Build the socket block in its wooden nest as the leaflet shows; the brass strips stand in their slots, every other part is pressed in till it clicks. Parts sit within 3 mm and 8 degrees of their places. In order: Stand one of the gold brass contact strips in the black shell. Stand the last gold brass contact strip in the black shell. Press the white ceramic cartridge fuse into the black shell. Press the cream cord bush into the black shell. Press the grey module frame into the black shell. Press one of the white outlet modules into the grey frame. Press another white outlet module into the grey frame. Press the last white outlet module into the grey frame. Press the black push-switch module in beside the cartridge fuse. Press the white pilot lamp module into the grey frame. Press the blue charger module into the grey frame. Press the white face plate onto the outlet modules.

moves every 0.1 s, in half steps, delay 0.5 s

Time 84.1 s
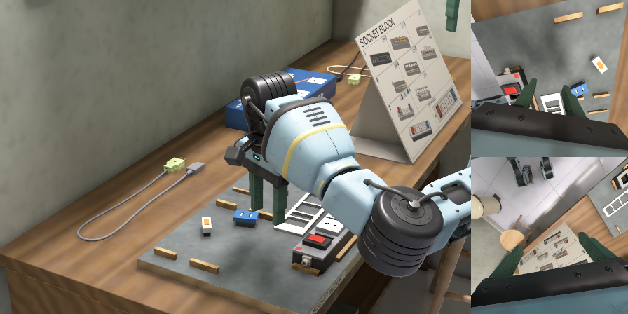C526 R620612629500600499414500449110e686592647 L511670539501600500447501585050e555642482

L488516504500506502500
hold
hold
L500510498
L500522498500498500500
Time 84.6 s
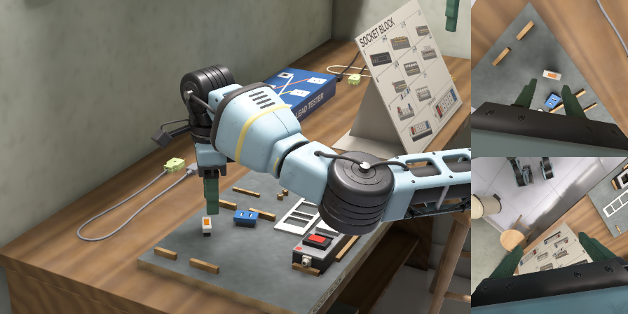C526 R620612629500600499414500449110e686592647 L488672551501600500493500600050e544639503

L500530500
L500532500500498500500
L500526500
L500518500
L500510500
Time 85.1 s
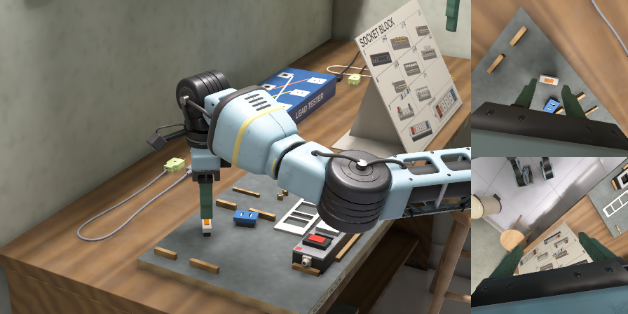C526 R620612629500600499414500449110e686592647 L487675551500600500494500600050e544639502

hold
hold
L500500500500500500479
hold
hold
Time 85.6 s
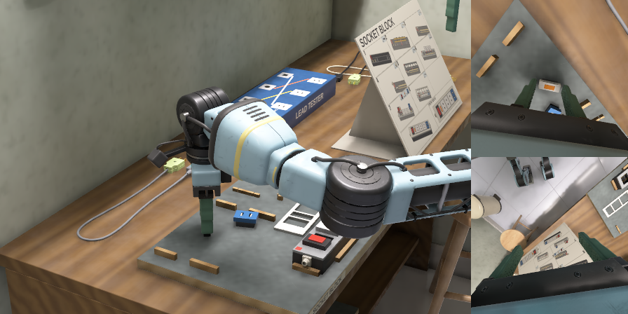C526 R620612629500600499414500449110e686592647 L487682551500600500493500600050e544640501

hold
hold
hold
L500486500
L500470500
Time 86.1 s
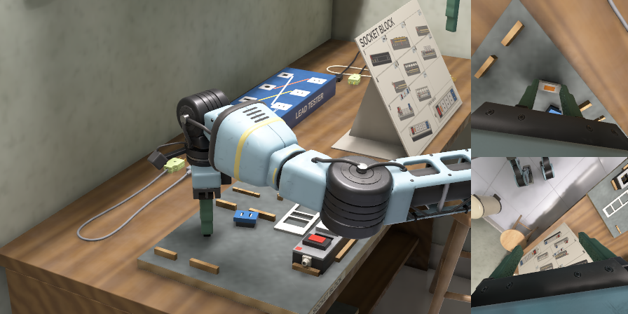C526 R620612629500600499414500449110e686592647 L487682551500600500493500600041e544640501

L500444500
L502428500500498500500
L516440496500492500500
L532466487500484500500
L559486474500468500500
L583496468500454498500
L597500463500446498500
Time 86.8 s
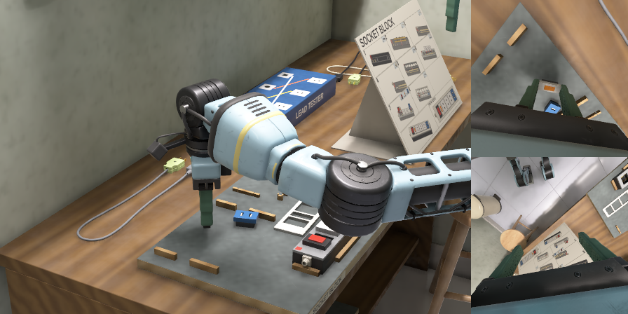C526 R620612629500600499414500449110e686592647 L487675551500600500493500600041e544639502

L601500461500444498500
L603502461500444498500
Re500502500 L603502461500444496500e546518437
L601500461502446496500e550512440
L595502463500450496500e550506444
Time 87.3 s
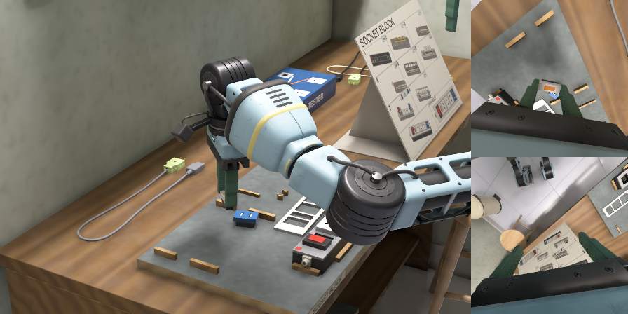C526 R620612629500600499414500449110e686592647 L499666547499600500470500595041e548640494

L571504474500462498500e541496459
L546508485500474498500e531492469
L522516493e521492479
L508522498500496498500
hold
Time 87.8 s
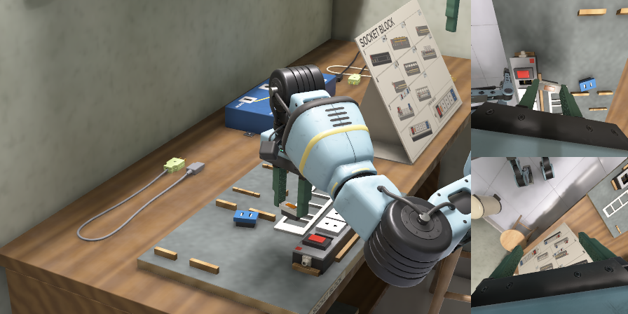C526 R620612629500600499414500449110e686592647 L529666536499600500424499565041e563645473

L500504500
hold
hold
L498510500
L498518500
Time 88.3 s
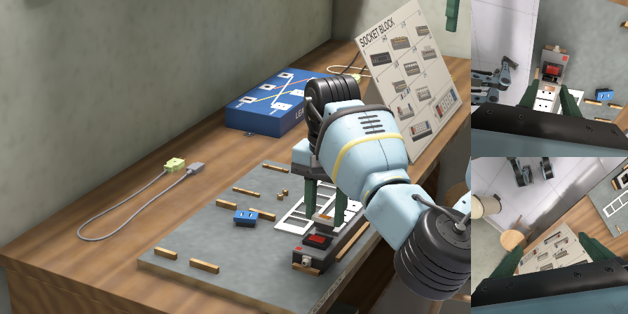C526 R620612629500600499414500449110e686592647 L538670533500600500414500551041e568644468

L498518500
L498514500
L500514500
L500516500
L500518500
L500524500
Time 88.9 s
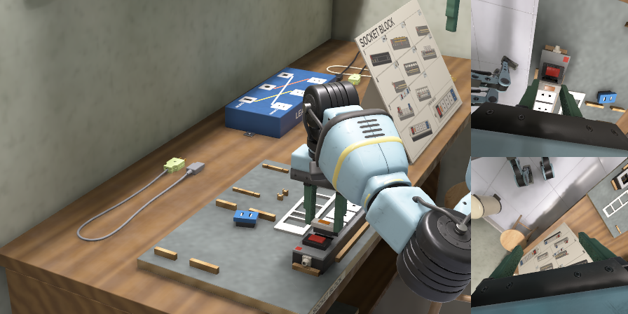C526 R620612629500600499414500449110e686592647 L538672533500600500414500551041e569644468

L500522500
L500522500
hold
hold
hold
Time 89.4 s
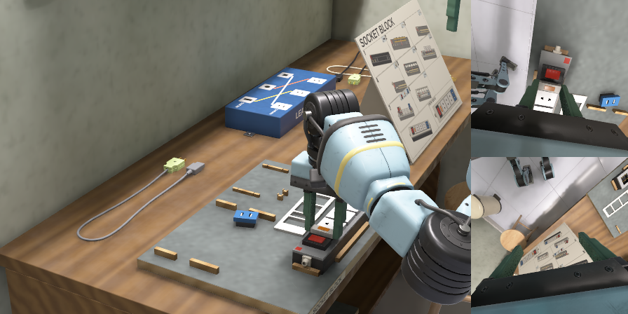C526 R620612629500600499414500449110e686592647 L538676533500600500414500551041e570645467

L500508500500500500510
L500500500500500500509
hold
L500494500500500500500
L500478500
L498462502
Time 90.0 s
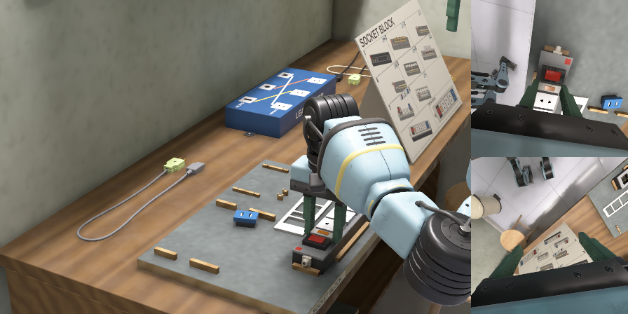C526 R620612629500600499414500449110e686592647 L538677533499600500414500551041e570645467

L488466510500496500500
L473478523500492500500
L445490544500484498500
L424498560500478498500
L414504571500476500500
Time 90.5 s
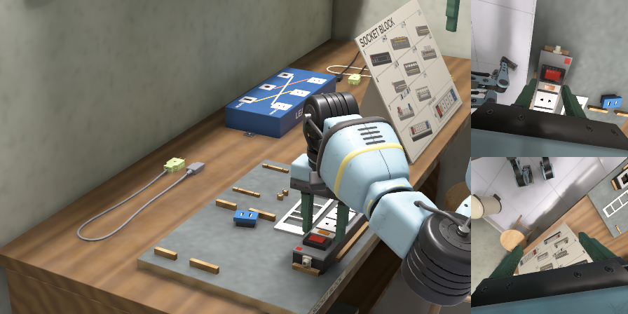C526 R620612629500600499414500449110e686592647 L538675533500600500414500551050e569645467

L414504573500476502500
L416506569502476502500
L424510562502478502500
L449516542500486502500
L473522521500492502500
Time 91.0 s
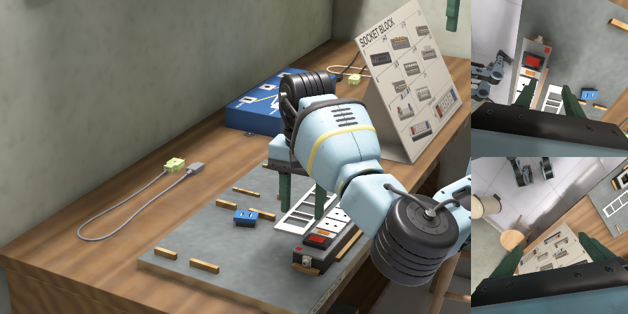C526 R620612629500600500414500449110e686592647 L527669541501600500409501542050e559643478

L490516506
hold
hold
hold
L500510500
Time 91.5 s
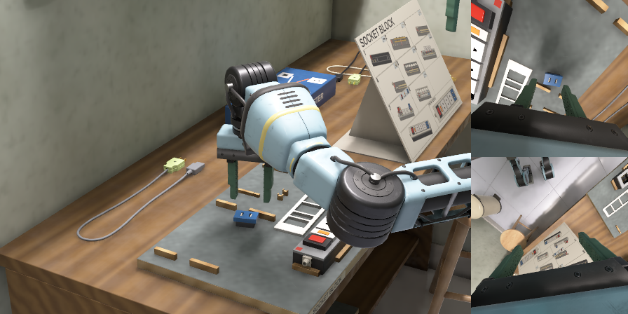C526 R620612629500600499414500449110e686592647 L506672557500600500403500523050e547640496

L500520500
L500528500
L500532500
L500528498
L500518498
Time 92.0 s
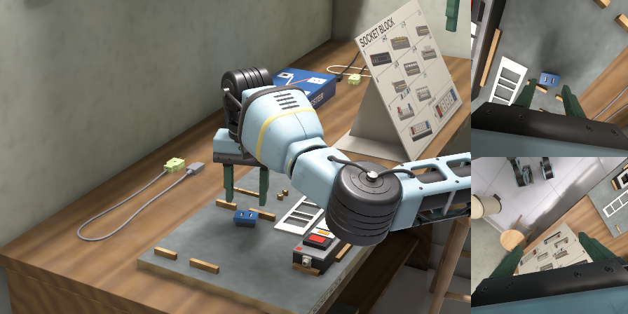C526 R620612629500600499414500449110e686592647 L505674558500600500402500522050e546640497

L500508500
hold
hold
L500500500500500500479
hold
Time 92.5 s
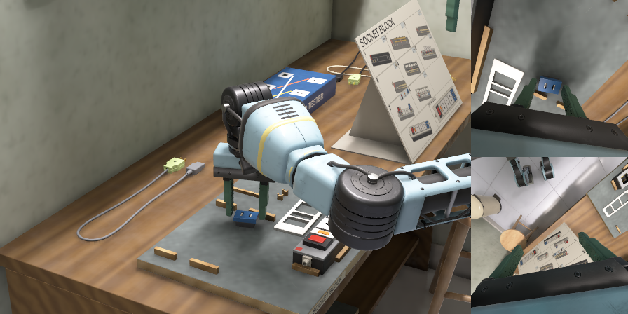C526 R620612629500600499414500449110e686592647 L505682558500600500402500522050e547641495

hold
hold
hold
hold
L500488500
L500470500
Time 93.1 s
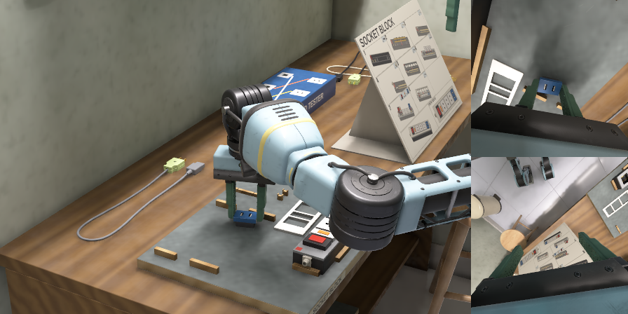C526 R620612629500600499414500449110e686592647 L505682558500600500402500522041e547641495

L500444500
L504426500
L516440502500502498500
L532466505498506498500
L560486508498512500500
L586496509500516500500
L602500511500518500500
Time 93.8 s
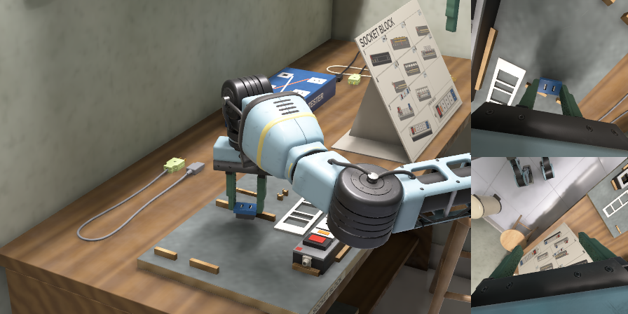C526 R620612629500600499414500449110e686592647 L505675558500600500402499522041e547640496

L606500513500518498500
L606502513500518498500
L608502513500518498500
L604500513500518498500
L598502513500518498500
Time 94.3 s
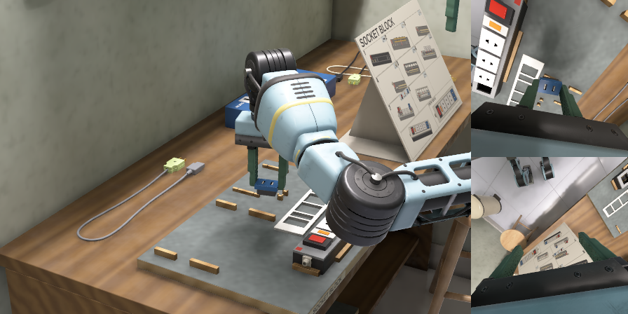C526 R620612629500600499414500449110e686592647 L518666560499600500404499529041e547640495

L574506510500514498500
L546510505500508498500
L522516503
L508520502500502498500
L502514500
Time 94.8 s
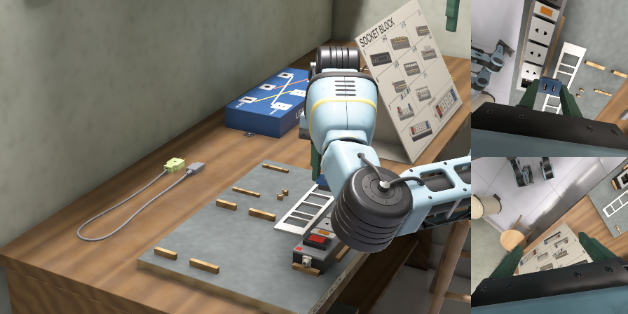C526 R620612629500600499414500449110e686592647 L546666564499600500411499545041e548640493

L500506500
hold
hold
L498508500
L498516500
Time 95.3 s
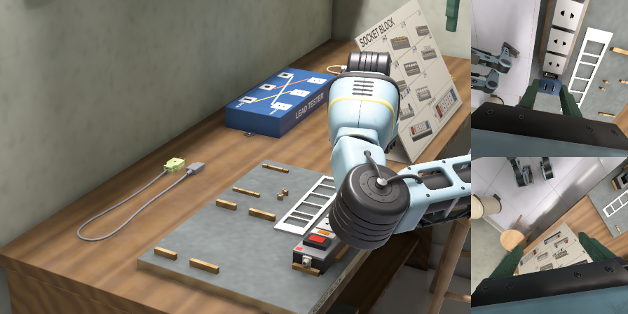C526 R620612629500600499414500449110e686592647 L557670565500600500414500551041e548640493

L498518500
L498514500
L500514500
L500516500
L500516500
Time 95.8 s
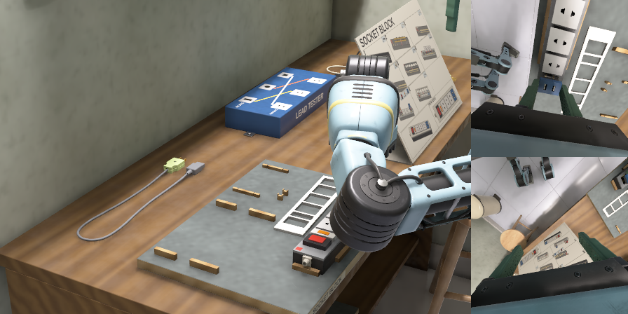C526 R620612629500600499414500449110e686592647 L557671565500600500414500551041e548640493

L500516500
L500514500
L500518500
hold
hold
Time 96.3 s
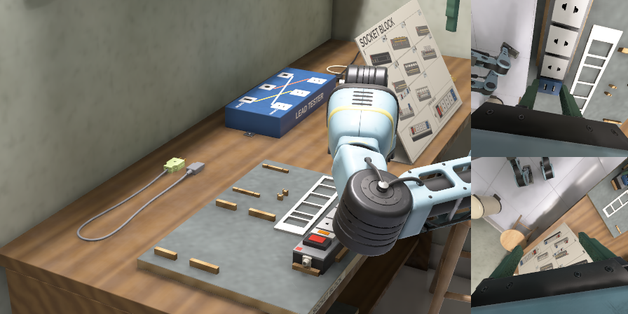C526 R620612629500600499414500449110e686592647 L557676565500600500414500551041e549641492

L500508500498500500510
L500502500500500500509
L500500500
L500496500
L500482500
L498468500
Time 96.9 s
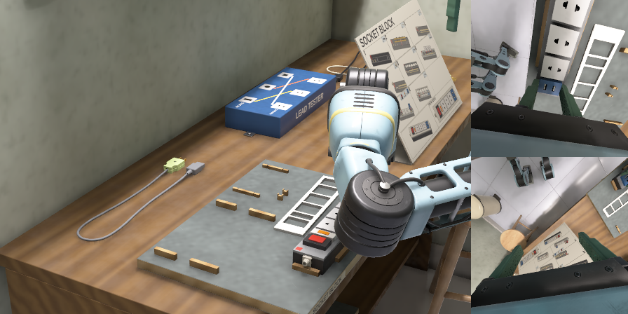C526 R620612629500600499414500449110e686592647 L557677565500600500414500551041e549641491

L490466504
L478474513498498500518
L455488527
L433500538500496498500
L427510540500496498500
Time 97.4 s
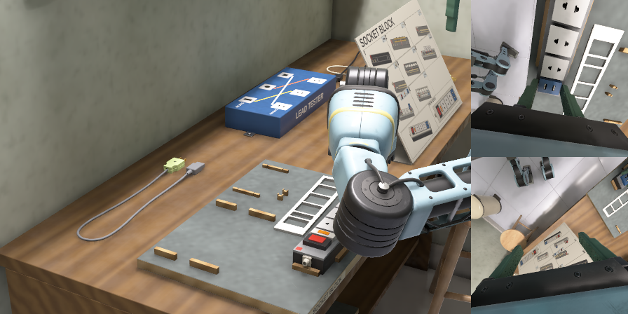C526 R620612629500600499414500449110e686592647 L557675565500600500414500551050e549641492

L435516536500496500500
L459520523
L482522509
L494516502
hold
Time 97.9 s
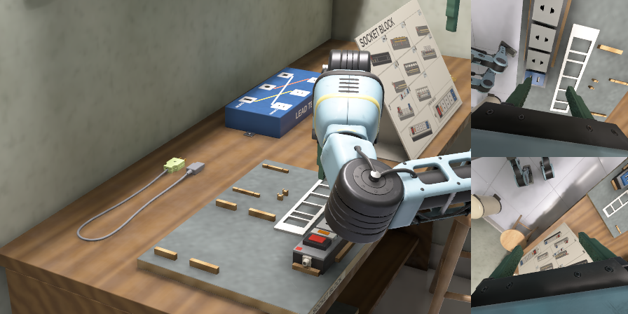C526 R620612629500600499414500449110e686592647 L548670570501600500413501550068e546639497

hold
hold
L500514500
L500528500498498500500
L500538500
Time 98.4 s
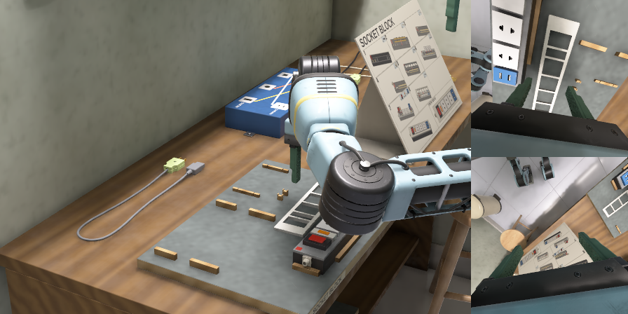C526 R620612629500600499414500449110e686592647 L538675575501600500412501548068e544638501

L500538502
L500534500500500502500
L498524500
L500512500
hold
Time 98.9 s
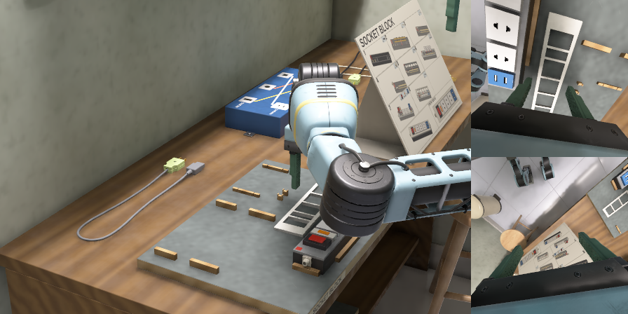C526 R620612629500600499414500449110e686592647 L538680575501600499412501548068e544639501

hold
L500500500500500500477
hold
hold
hold
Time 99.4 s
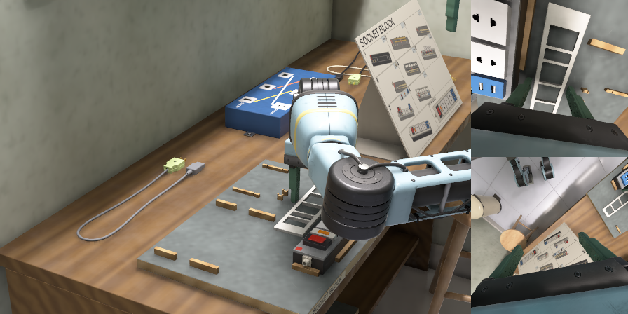C526 R620612629500600499414500449110e686592647 L538685575500600499412501548068e545640500

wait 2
L500488500
L500472500
L500446500
L500428498
L500438488
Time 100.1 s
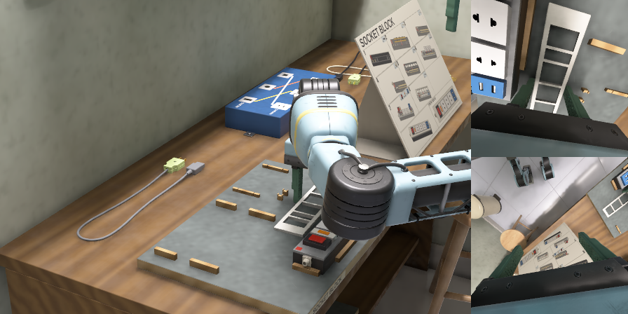C526 R620612629500600499414500449110e686592647 L538685575500600499412501548057e545640500

L501460474500502500500
L502482444
L502496420500504500500
L501502406502504500500
L501502408500504500500e542534427
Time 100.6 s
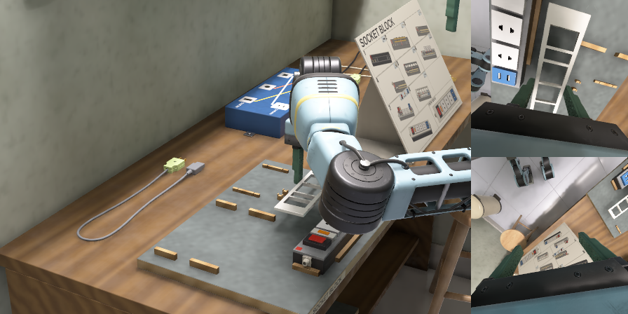C526 R620612629500600499414500449110e686592647 L538673575500600499412500548057e544638501

L500502432e532520447
L501504460500502500500
L499508482
L500508494
L500506500
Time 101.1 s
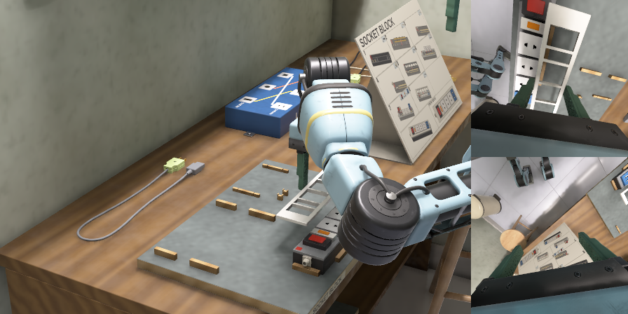C526 R620612629500600499414500449110e686592647 L539670554500600500414500550057e553645485

hold
hold
L506504496
L516506492
L526510485498500500500
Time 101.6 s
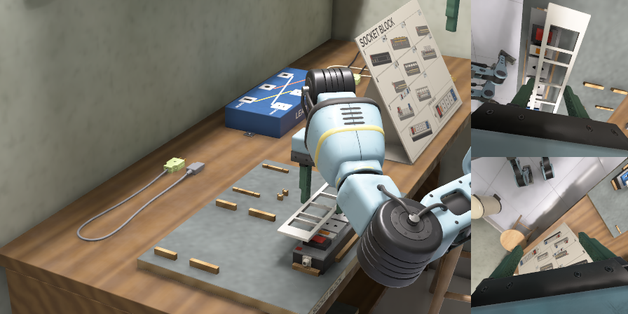C526 R620612629500600499414500449110e686592647 L539671549500600500414500551057e557647480

L531514481
L522514487
L510510494
L502512500
L500516500
L500516500
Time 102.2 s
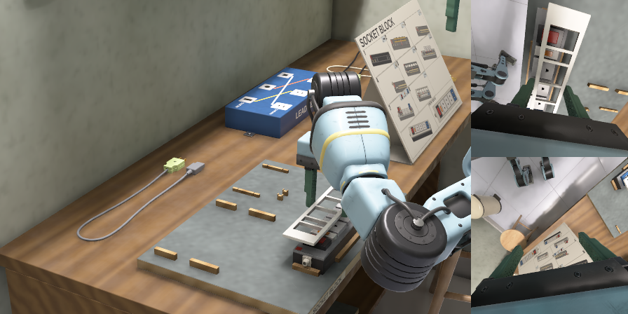C526 R620612629500600499414500449110e686592647 L542672547500600500414500551057e558648478

L500514500
L500516500
L500518500
L500520500
hold
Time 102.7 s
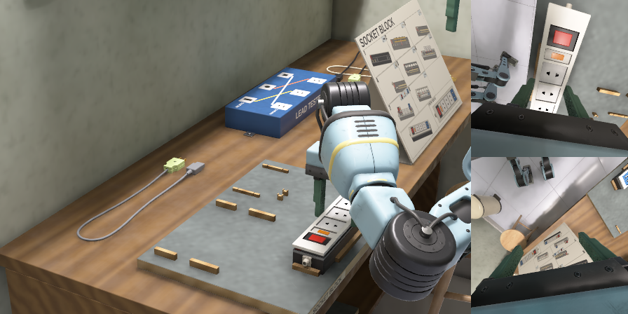C526 R620612629500600499414500449110e686592647 L545677545500600499414500551057e561649476

hold
L500508500500500500510
L500502500500500500509
L500500500
L500494500500500500540
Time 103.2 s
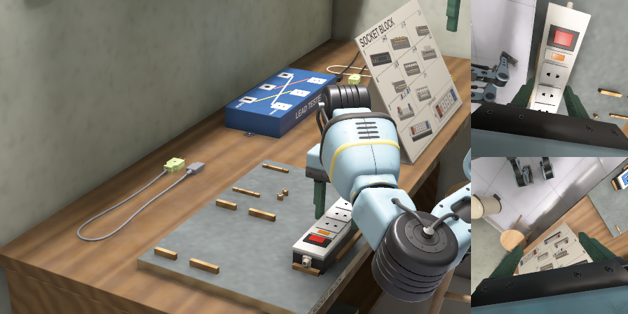C526 R620612629500600499414500449110e686592647 L545677545500600499414500551057e561650476

L500490500502500500540
L500482502504500502540
L500458502510500502529
L500432504516500504500
L498418504518500503500e492494506
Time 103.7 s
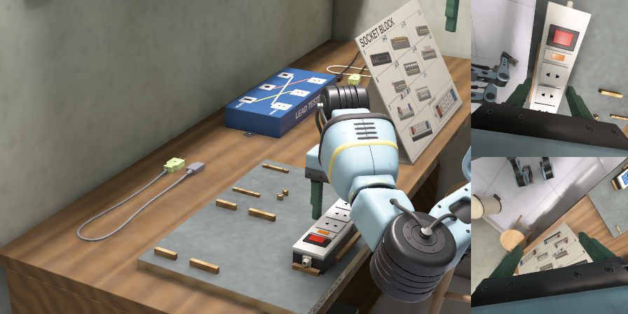C526 R620612629500600499414500449110e686592647 L545677545500600499414501551067e561650476

L498414504520500503500e492480506
Re500500500 L500416506518500503500e496470502
Re500500500 L500424506516500504500e498468502
L500448504512500502500e498478502
L500474502506500502500e500490500
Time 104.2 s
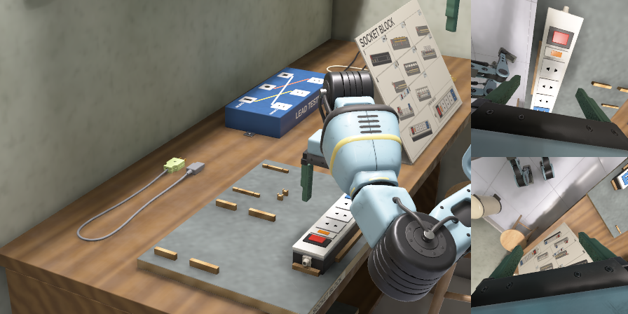C526 R620612629500600499414500449110e686592647 L545668546498600506414495551110e560650476

L500490500
L500498500502500500500
hold
hold
hold
